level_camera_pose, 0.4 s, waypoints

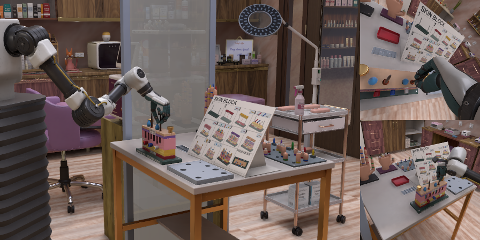R -85 413 2121, 0 100 3, 100 -1 6, 0, tips 15 37 124, 24 52 125, 6 51 125, -10 41 64, -21 39 58. Base. Camera 588, 0 19 98, 100 0 0
R479603780500600503600499506000t500500500i500500500m500500500r500500500l500500500 B500500500

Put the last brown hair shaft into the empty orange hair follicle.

R479608780500600503600500506000t500501500i500499500m500500501r500499501l501500501 B500500501
